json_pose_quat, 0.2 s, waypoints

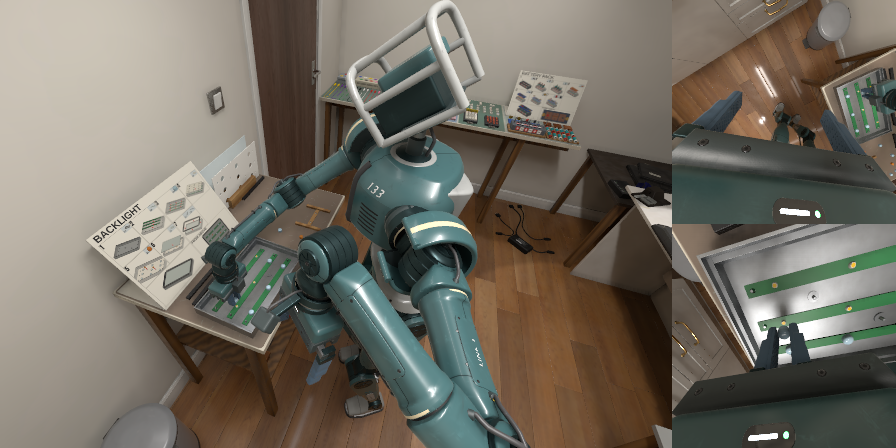R 493 13 51, 1 -1 -100, -50 -87 0, 16. L 303 330 385, 22 9 -97, 38 -92 0, 110. Base. Camera 297 562 884, -13 -71 -69, -99 13 5
{"right": {"position": [0.493, 0.013, 0.051], "rotation": [0.002, 0.966, -0.258, 0.004], "gripper": 0.016}, "left": {"position": [0.303, 0.330, 0.385], "rotation": [0.025, -0.974, -0.194, -0.117], "gripper": 0.110}, "base": [0.000, 0.000, 0.000]}

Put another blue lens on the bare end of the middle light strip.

{"right": {"position": [0.493, 0.013, 0.041], "gripper": 0.013}, "left": {"position": [0.302, 0.330, 0.385]}}
